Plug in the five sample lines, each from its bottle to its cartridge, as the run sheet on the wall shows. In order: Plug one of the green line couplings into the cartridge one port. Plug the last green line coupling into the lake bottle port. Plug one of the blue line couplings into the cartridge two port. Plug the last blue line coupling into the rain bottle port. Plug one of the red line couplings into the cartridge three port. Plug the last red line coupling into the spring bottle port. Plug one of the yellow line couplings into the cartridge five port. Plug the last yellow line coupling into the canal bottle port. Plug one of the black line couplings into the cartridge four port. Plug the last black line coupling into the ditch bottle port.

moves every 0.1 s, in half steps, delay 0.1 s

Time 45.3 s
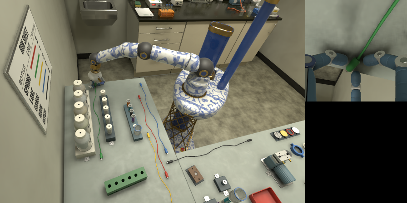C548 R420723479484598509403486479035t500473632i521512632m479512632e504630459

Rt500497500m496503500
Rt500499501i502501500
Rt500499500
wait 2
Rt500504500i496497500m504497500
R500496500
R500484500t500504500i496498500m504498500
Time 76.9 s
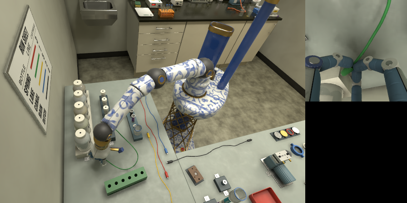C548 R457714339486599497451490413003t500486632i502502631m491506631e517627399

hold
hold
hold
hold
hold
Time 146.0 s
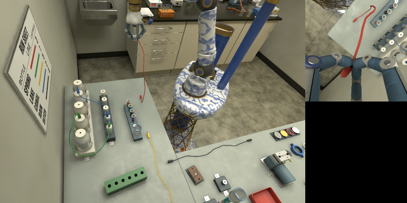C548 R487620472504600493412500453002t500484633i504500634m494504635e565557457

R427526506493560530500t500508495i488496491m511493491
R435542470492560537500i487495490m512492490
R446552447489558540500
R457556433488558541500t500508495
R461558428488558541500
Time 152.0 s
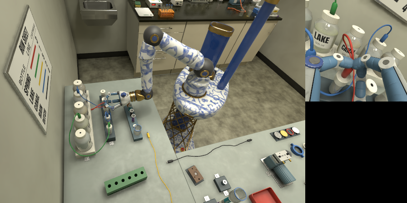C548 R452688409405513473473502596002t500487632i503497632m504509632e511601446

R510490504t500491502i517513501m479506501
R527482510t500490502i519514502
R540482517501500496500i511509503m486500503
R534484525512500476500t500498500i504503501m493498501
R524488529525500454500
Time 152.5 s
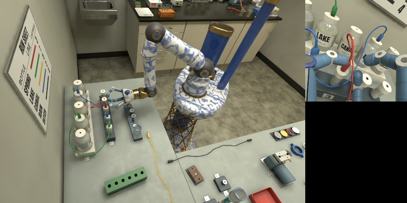C548 R458685411405516473473501596030t500476632i520512632m482512633e513597447

R524490529532500442500t500501500
R527494529535498436500
R539496532537494433500i499500500
R547498538536490432500
R549500539536488432500
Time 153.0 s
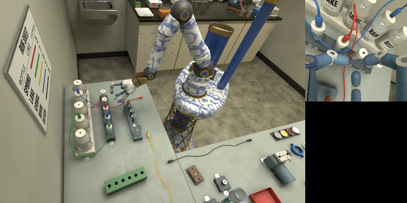C548 R466684420428567484467487594030t500477633i520512633m480511633e538570446

R543502542535482433500
R540502545532476436500
R543504559532470439500
R552508576530460443500
R562514588525452452500
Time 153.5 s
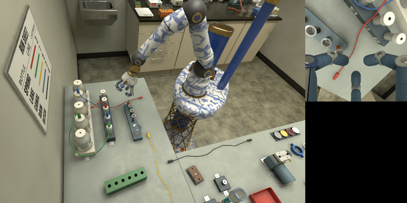C548 R479686434477597500440486579030t500477633i519512633m480511633e549564435

R570518597518446464500
R576518602511442474500
R576518600507442484500
R572518593504446490500
R546512559501466496500
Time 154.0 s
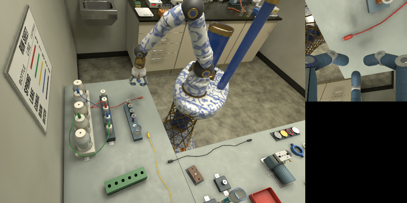C548 R499690459499600507408496540030t500477633i519512633m480511633e548563443

R516504521501488499500
hold
hold
R504524496499528501500
R508546489496554501500
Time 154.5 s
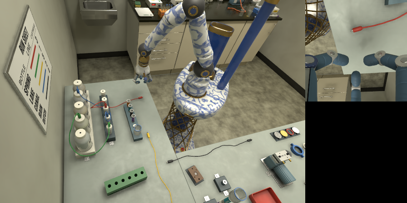C548 R503691464499600507405497532030t500477633i519512633m480511633e549563447

R510556484494566503500
R510556484494566503500
R511554486493564501500
R508550486494560500500
R506530491497538500500
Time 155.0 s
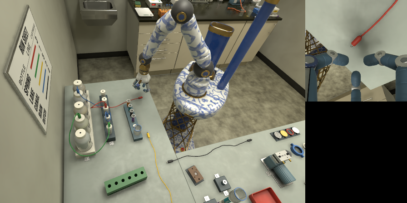C548 R506706460501600502439499579030t500477633i519512633m480511633e539569446

R501510496499514501500
R501500499
hold
R499506499
R484532493500498500500
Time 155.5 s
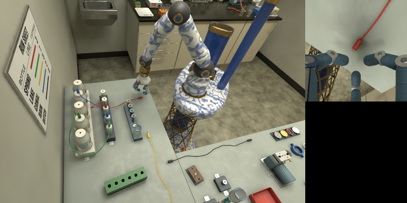C548 R506709459500600501448500586030t500477633i519512633m480511633e536571446

R470558488500496500500
R473564488500496500500
R483556492500496500500
R493542496
R497530500
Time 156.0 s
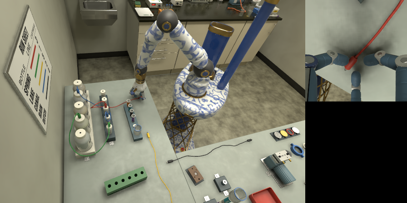C548 R501722456501600501446500584030t500477633i519512633m480511633e525581447

R500516500
hold
Ri501500501
hold
Rt500502501i499499501m502499501
R501502499t500505500i497498500m504498500
Rm504498500
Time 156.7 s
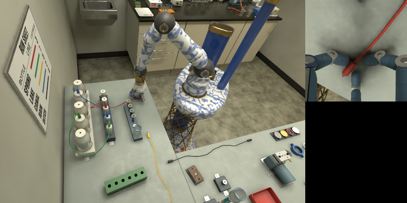C548 R500725456501600501446500584028t500478632i519511632m481511632e522584448

R501502499t500504500i496498500m504498500
Rt500503501i497498501m504498501
Rt500503501i497498501m504498501
Rt500498500i497498500m499500500
Ri496497500
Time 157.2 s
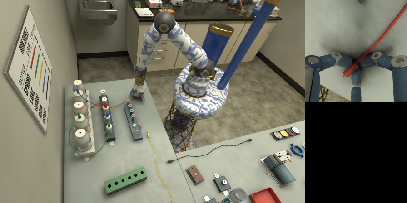C548 R501725456501600501446500584017t500484633i514509632m486508633e522584448

Ri496497500
R501502499
Ri496498501
Ri496498501
Ri496498501
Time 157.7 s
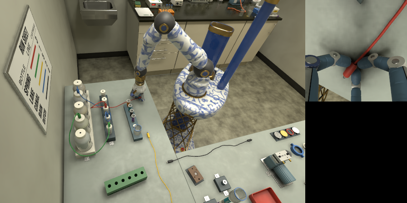C548 R500725456501600501446500584015t500481632i509506632m485509632e522584448

Ri496497500
Ri496497500
hold
Ri497498501
Rt500501500i501500500
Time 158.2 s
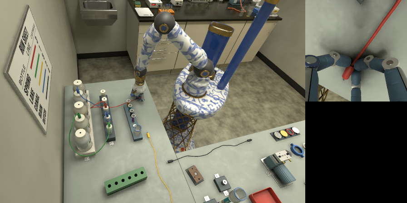C548 R500725456501600501446500584011t500481632i503502632m485509632e522584448

Rt500504499i497498498m504498498
Rt500506498i495496495m507496496
Rt500507497i493495494m509495495
R500496500t500504498i496497496m504497498
R500490500t500504499i496497497m503498499
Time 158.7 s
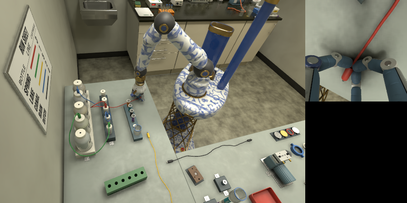C548 R501725456501600501446500584003t500485631i501501631m489506630e522585448

R500480500
R500470500i495497497
R500458500m504497498
R500454500t500504498i495496496e531466494
R500470500
